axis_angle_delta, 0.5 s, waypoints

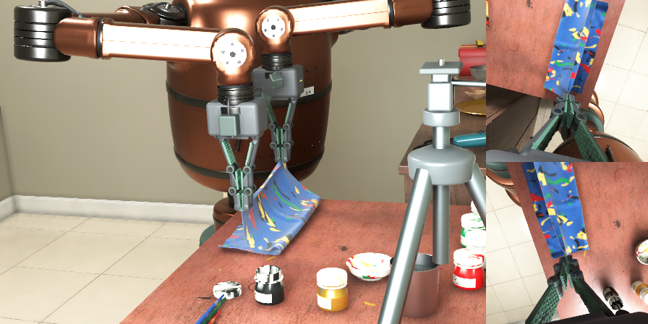R 548 -271 100, 0 0 -100, 71 71 0, 2. L 365 -91 119, 0 0 -100, -70 -71 0, 2. Camera 1716 -796 511, -88 40 -26, 43 90 -7

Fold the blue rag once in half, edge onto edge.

right position: 3.8 4.1 3.7; gripper: 0.0
left position: 2.0 1.7 2.4; gripper: 0.0
